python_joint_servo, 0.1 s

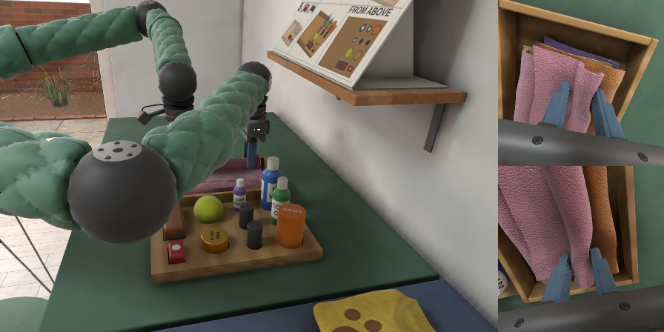R joints 89 35 -86 97 -91 93 -118, 810 -105 76, 0 1 -100, 1 100 1, 25. L joints 104 20 -102 111 99 -78 89, 635 -103 77, 0 0 -100, 1 100 0, 29. Torso joints 516. Base. Camera 586 -893 460, 25 86 -44, 97 -25 4
right.servo_j([1.552, 0.619, -1.495, 1.702, -1.582, 1.630, -2.052])
right.gripper.move(0.025)
left.servo_j([1.818, 0.341, -1.786, 1.937, 1.736, -1.363, 1.549])
left.gripper.move(0.029)
torso.move(0.516)
base.move(0.000, 0.000, 0.000)

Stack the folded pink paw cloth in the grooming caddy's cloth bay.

right.servo_j([1.557, 0.600, -1.495, 1.699, -1.585, 1.634, -2.035])
right.gripper.move(0.052)
left.servo_j([1.822, 0.364, -1.784, 1.952, 1.738, -1.369, 1.542])
left.gripper.move(0.052)
